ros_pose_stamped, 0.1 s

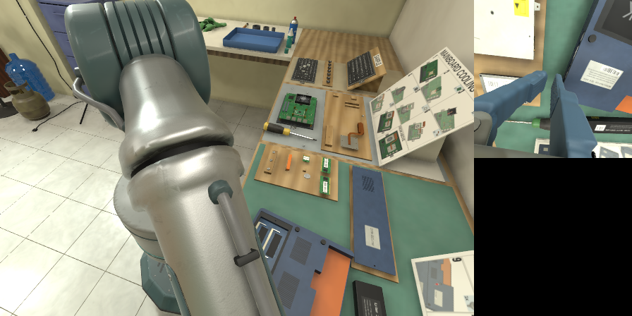R 365 -497 878, 0 1 -100, 33 94 1, 12. Base. Camera 291 -409 1360, -10 69 -72, 99 16 2
pose: {position: {x: 0.3647, y: -0.4965, z: 0.8782}, orientation: {x: -0.167, y: -0.986, z: -0.006, w: 0.003}}
gripper: {position: 0.0121}
base: {forward: 0.0000, left: 0.0000, turn_left: 0.000}

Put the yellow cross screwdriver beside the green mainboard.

pose: {position: {x: 0.3709, y: -0.4995, z: 0.8591}, orientation: {x: -0.171, y: -0.985, z: -0.003, w: -0.001}}
